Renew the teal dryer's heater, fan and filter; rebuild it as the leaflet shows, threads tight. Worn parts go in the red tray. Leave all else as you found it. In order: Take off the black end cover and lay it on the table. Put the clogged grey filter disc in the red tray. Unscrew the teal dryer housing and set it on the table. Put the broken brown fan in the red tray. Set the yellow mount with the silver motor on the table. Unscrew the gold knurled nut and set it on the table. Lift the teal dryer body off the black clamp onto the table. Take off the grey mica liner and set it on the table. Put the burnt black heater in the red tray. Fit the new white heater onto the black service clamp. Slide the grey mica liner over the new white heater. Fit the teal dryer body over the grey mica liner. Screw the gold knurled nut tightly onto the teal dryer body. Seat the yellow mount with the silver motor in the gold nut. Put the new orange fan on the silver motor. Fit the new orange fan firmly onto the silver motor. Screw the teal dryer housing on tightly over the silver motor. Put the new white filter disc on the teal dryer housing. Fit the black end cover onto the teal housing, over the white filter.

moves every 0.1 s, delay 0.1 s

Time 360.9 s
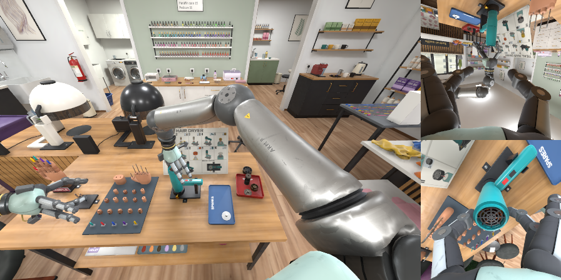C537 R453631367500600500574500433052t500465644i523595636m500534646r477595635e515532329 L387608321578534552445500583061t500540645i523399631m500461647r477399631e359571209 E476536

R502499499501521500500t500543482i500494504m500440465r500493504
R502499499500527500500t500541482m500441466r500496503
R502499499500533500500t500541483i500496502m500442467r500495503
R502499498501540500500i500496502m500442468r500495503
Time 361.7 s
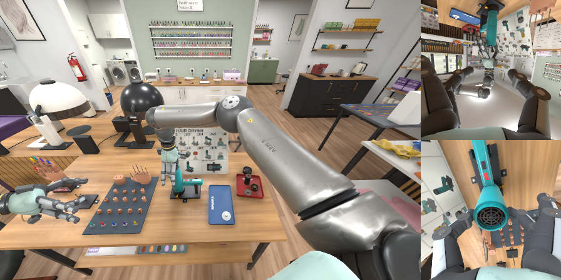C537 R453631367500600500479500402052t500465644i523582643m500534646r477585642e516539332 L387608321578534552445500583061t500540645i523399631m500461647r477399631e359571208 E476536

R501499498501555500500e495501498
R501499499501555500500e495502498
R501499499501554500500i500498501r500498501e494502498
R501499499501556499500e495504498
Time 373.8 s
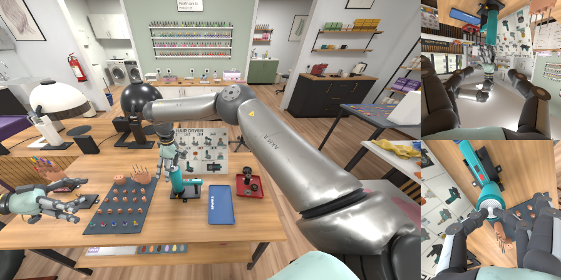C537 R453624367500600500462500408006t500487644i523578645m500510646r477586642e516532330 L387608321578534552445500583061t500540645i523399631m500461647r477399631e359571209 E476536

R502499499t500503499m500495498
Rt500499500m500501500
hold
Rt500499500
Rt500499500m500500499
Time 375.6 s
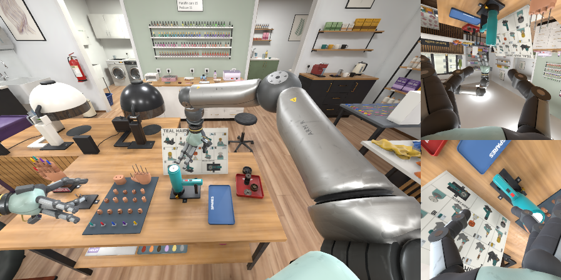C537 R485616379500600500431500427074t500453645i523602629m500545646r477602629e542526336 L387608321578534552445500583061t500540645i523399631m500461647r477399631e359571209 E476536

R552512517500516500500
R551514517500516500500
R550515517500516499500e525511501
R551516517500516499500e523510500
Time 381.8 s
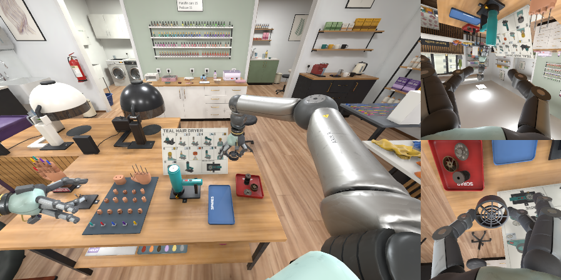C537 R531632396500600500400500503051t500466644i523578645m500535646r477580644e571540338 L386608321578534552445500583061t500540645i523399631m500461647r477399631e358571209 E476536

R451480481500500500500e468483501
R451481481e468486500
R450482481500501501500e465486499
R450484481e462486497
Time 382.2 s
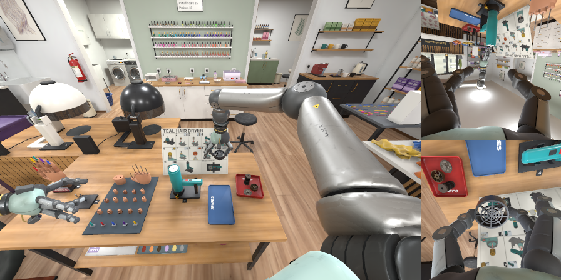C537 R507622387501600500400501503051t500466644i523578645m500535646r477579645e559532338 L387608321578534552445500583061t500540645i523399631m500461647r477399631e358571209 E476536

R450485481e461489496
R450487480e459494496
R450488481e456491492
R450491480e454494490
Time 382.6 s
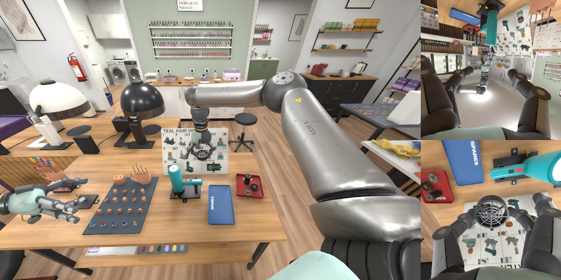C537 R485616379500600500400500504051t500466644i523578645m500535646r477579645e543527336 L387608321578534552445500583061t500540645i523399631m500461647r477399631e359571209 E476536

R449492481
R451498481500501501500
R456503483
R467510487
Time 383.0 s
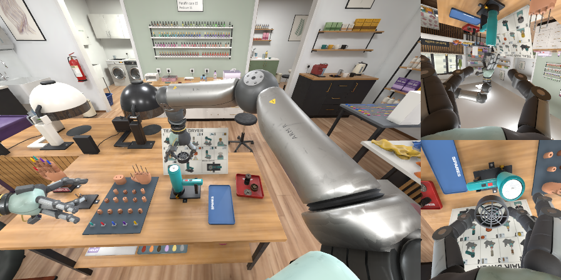C537 R463613371500600500400500504051t500466644i523578645m500535646r477579645e525526332 L387608321578534552445500583061t500540645i523399631m500461647r477399631e359571209 E476536

R481514491
R493510495
R500503498
hold
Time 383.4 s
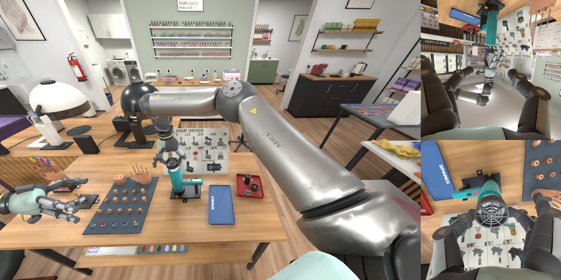C537 R452618367500600500400500504051t500466644i523578645m500535646r477579645e516530329 L387608321578534552445500583061t500540645i523399631m500461647r477399631e359571209 E476536

hold
hold
hold
R502499500
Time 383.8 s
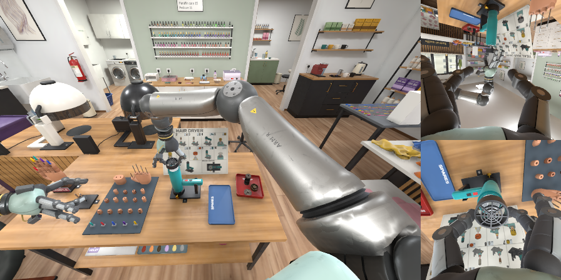C537 R452618367500600500400500504051t500466644i523578645m500535646r477579645e516530329 L387608321578534552445500583061t500540645i523399631m500461647r477399631e359571209 E476536

R503499500
hold
hold
hold
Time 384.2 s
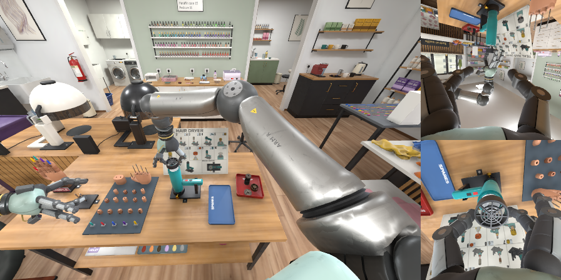C537 R452618367500600500400500504051t500466644i523578645m500535646r477579645e516530329 L387608321578534552445500583061t500540645i523399631m500461647r477399631e359571209 E476536

R503503499
R504507499
R504508499
R502508499
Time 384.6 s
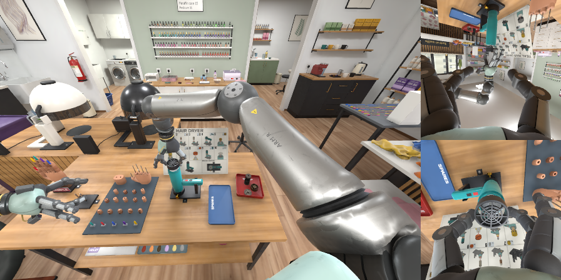C537 R453620367500600500400500504051t500466644i523578645m500535646r477579645e517531330 L387608321578534552445500583061t500540645i523399631m500461647r477399631e359571209 E476536

R502509498
R502509498
R502508499
R501508499
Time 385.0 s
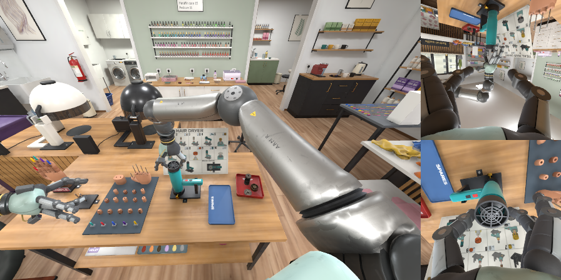C537 R453624367500600500400500504051t500466644i523578645m500535646r477579645e517533331 L387608321578534552445500583061t500540645i523399631m500461647r477399631e359571209 E476536

R502506500
hold
R502505500500500499500
hold
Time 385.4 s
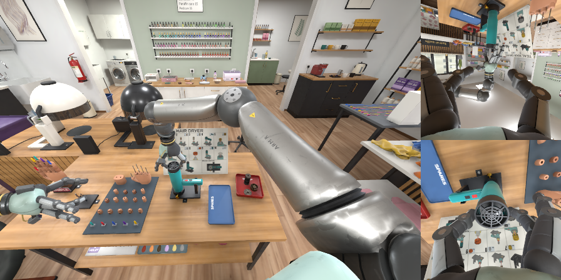C537 R453625368500600500400500504051t500466644i523578645m500535646r477579645e516534332 L387608321578534552445500583061t500540645i523399631m500461647r477399631e359571210 E476536

hold
R502507499
R502509499
R502511500
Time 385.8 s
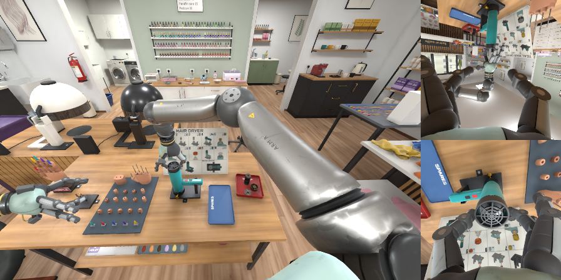C537 R453625367500600500400500505051t500466644i523578645m500535646r477579645e516534331 L387608321578534552445500583061t500540645i523399631m500461647r477399631e359571210 E476536

R502514500
R502516500
R502517500m500435457r500499500
hold
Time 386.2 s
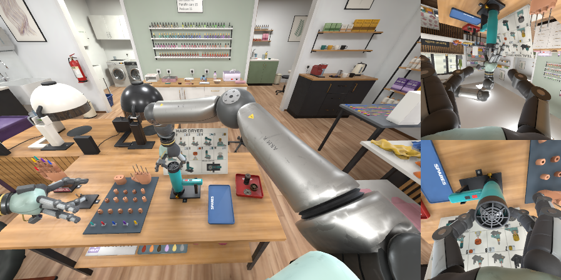C536 R452626368500600501400500505051t500467643i523578645m500536644r477578645e515535332 L386608322578534552445500583061t500540645i523399631m500461647r477399631e358571211 E476536

hold
R502511500
R502506500e496500498
R501503500
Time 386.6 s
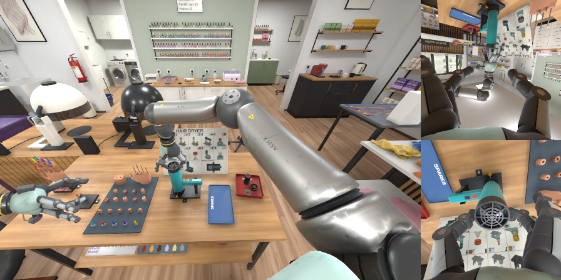C536 R452626368500600500400500504051t500467643i523578645m500535644r477577645e515535332 L387608322578534552445500583061t500540645i523399631m500461647r477399631e358571211 E476536

R501501500
hold
R502501500
hold
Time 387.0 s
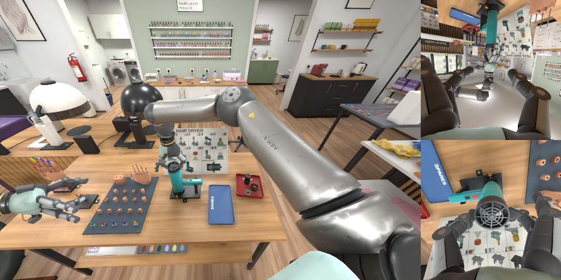C537 R453626367500600500400500504051t500467643i523578645m500535644r477577645e516534331 L387608321578534552445500583061t500540645i523399631m500461647r477399631e359571210 E476536

hold
R501500500
R501499500
R501498500
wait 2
R502500499t500525492m500460487
R502501499t500501500m500499501
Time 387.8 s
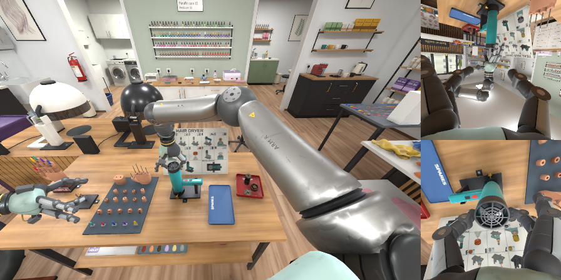C537 R453626367500600500400500504051t500467643i523578645m500535644r477577645e516534331 L387608321578534552445500583061t500540645i523399631m500461647r477399631e359571209 E476536

R502502499500499499500t500499500m500500501
hold
Rt500500499m500499500
Rt500499500m500499499
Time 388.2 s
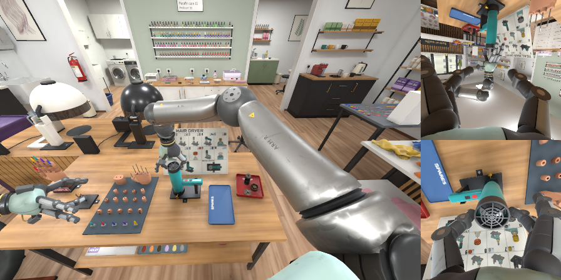C537 R453626367500600500400500503056t500464644i523578645m500538645r477577645e516534331 L387608321578534552445500583061t500540645i523399631m500461647r477399631e359571209 E476536

Rt500495500i500502499m500503499r500502499
R502498499t500489501i500512493m500508500r500513493
R502490499t500485501i500517491m500513501r500514492
R502481499t500489501i500516490m500508501r500514492
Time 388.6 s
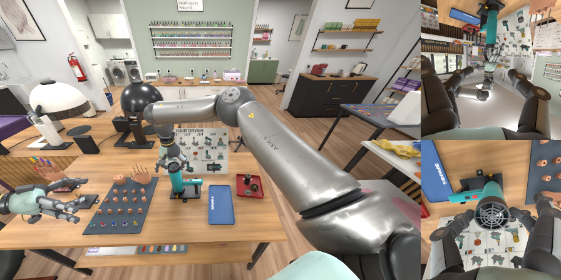C537 R453626367501600500400501503063t500460643i523580644m500541645r477581644e516534330 L387608321578534552445500583061t500540645i523399631m500461647r477399631e359571209 E476536

R504474497t500494501i500513490m500503501r500512492
R508469493i500505495r500510493
R517466485i500509492r500508494e521470497
R527467476500501501500t500501500r500505496e533466499
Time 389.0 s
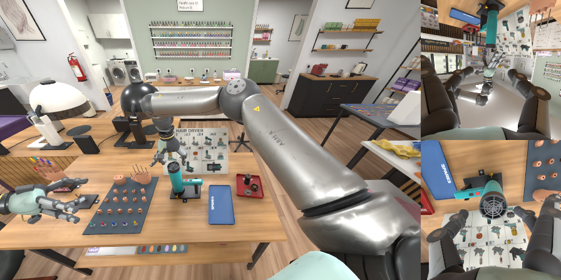C537 R454616366501600500400501503082t500449645i523595636m500549646r477597634e519528330 L387608321578534552445500583061t500540645i523399631m500461647r477399631e359571209 E476536

R533467470i500508493e539466497
R535469468i500504496r500501499e539469494
R535473467i500504497e537476494
R533477468e535479493
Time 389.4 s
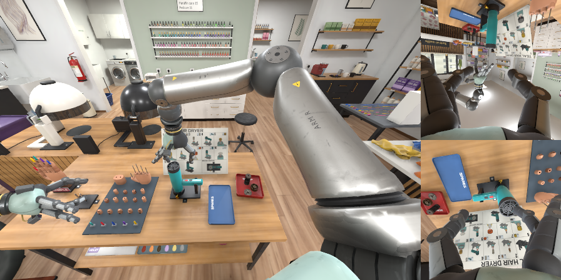C537 R465603356500600501400500504081t500450645i523601631m500548646r477602630e536512328 L387608321578534552445500583061t500540645i523399631m500461647r477399631e359571209 E476536

R529486474e528482492
R522496480i500501499e519490494
R513500488r500502498
hold
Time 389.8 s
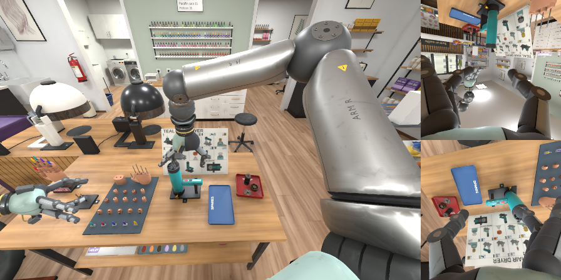C537 R478596343500600501400500504081t500450645i523603629m500548646r477601631e550505326 L387608321578534552445500583061t500540645i523399631m500461647r477399631e358571209 E476536

hold
R501500500
hold
hold
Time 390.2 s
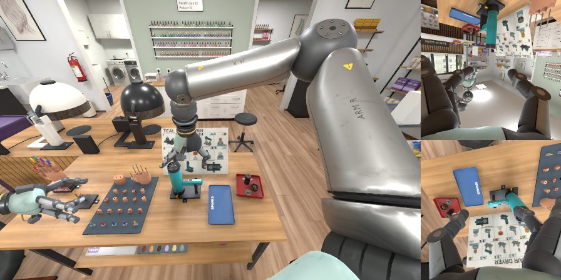C537 R479596342500600500400500504081t500450645i523603629m500548646r477601631e551505325 L387608321578534552445500583061t500540645i523399631m500461647r477399631e359571209 E476536

hold
hold
hold
hold
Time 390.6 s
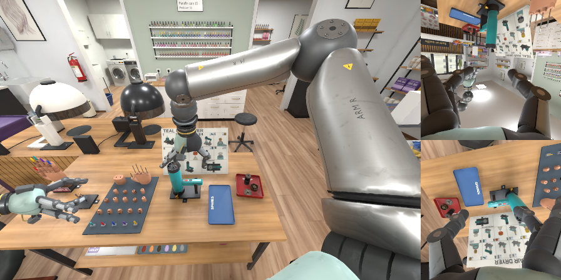C537 R480596342500600500400500504081t500450645i523603629m500548646r477601631e551505325 L387608321578534552445500583061t500540645i523399631m500461647r477399631e359571209 E476536

hold
hold
hold
hold
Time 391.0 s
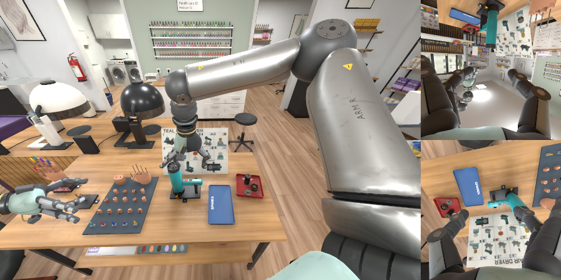C537 R479596342500600500400500504081t500450645i523603629m500548646r477601631e551505325 L387608321578534552445500583061t500540645i523399631m500461647r477399631e359571209 E476536

done
